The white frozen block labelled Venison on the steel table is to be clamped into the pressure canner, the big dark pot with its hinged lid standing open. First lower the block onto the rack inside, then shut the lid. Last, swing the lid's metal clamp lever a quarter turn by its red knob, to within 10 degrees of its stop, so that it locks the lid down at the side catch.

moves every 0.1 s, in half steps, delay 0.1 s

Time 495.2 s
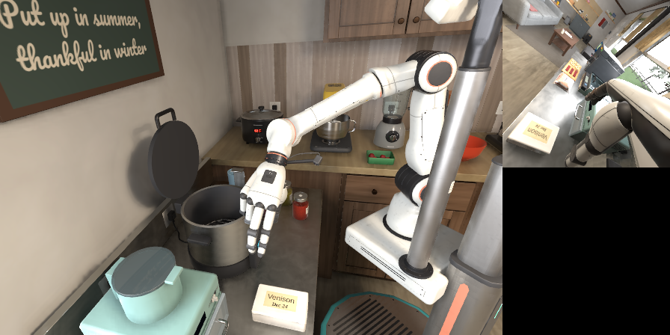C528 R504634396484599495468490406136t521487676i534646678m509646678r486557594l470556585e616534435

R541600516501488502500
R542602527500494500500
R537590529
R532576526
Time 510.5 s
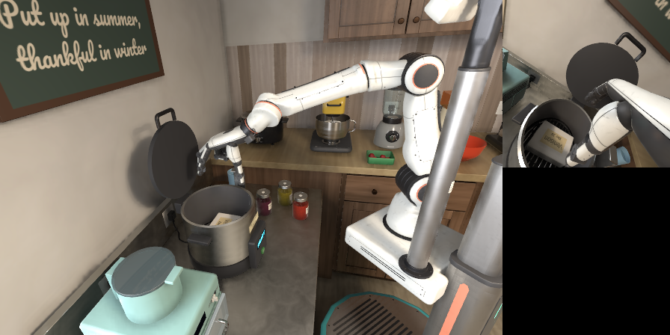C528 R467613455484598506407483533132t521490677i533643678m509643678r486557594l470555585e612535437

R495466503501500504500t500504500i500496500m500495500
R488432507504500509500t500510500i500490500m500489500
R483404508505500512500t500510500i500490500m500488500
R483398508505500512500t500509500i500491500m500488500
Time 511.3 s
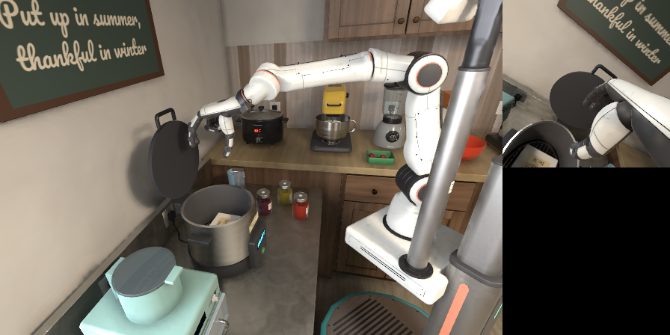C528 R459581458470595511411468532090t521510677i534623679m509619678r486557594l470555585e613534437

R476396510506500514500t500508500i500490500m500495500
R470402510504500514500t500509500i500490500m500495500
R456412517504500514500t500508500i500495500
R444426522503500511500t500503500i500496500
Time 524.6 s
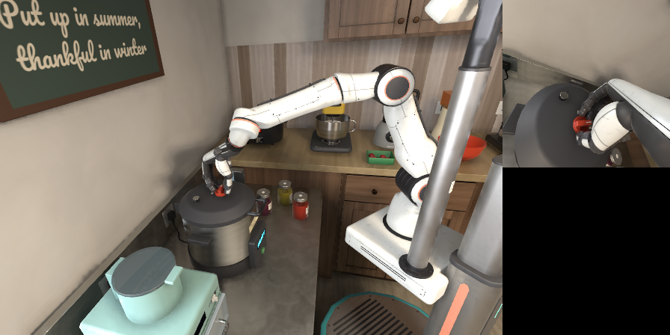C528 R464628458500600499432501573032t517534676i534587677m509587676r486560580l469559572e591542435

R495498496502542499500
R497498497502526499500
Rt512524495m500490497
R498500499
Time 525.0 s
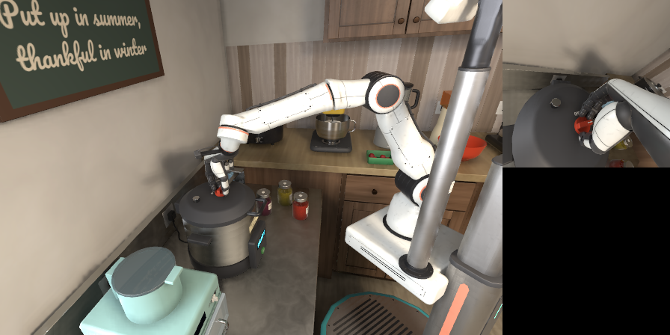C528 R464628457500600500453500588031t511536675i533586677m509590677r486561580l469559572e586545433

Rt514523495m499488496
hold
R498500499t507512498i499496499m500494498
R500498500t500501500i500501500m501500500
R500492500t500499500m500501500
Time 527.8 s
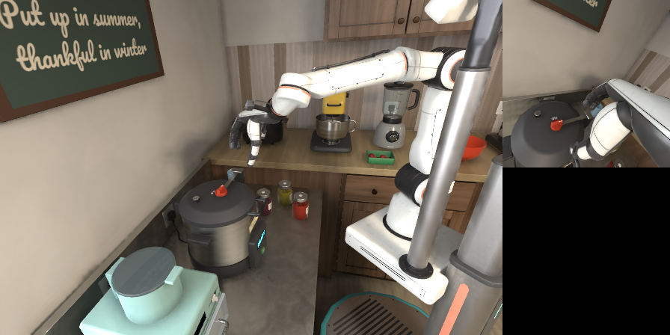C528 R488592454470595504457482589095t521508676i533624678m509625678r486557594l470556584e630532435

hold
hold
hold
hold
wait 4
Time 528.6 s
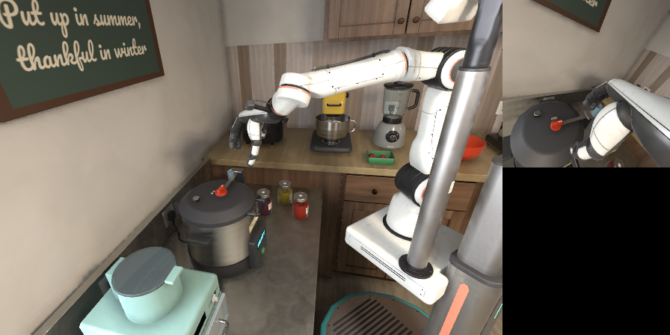C528 R488592454470595504457482589095t521508676i533624678m509625678r486557594l470556584e630532435

hold
hold
hold
hold
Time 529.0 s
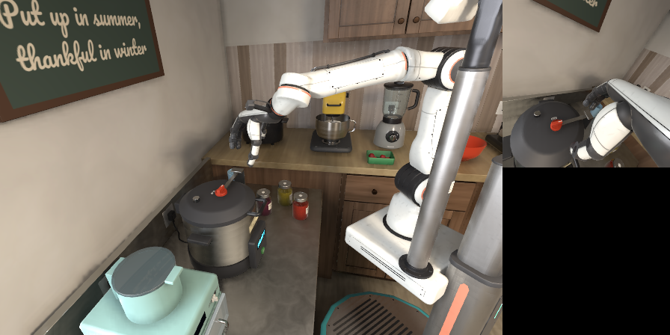C528 R488592454470595504457482589095t521508676i533624678m509625678r486557594l470556584e630532435

done
